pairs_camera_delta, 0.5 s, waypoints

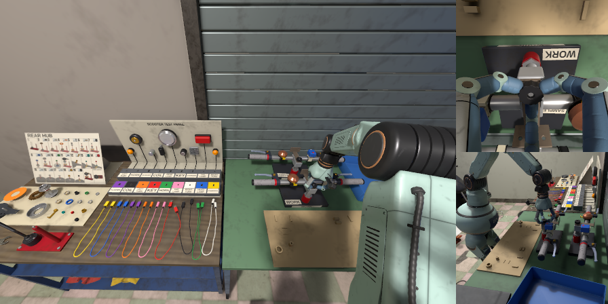R 411 167 741, 0 77 64, -86 -32 39, 24, tips 0 -22 132, 17 9 131, -16 9 131. Base. Camera 740, 0 -77 -64

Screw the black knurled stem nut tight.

position x=+0 y=-1 z=-2 rotation rx=-0.1 ry=+45.8 rz=+37.9 grip=-15 thumb thumb_x=+0 thumb_y=+15 thumb_z=-10 index index_x=-22 index_y=-11 index_z=-17 middle middle_x=+20 middle_y=-12 middle_z=-16 | base forward=+0 left=+0 turn_left=+0.0
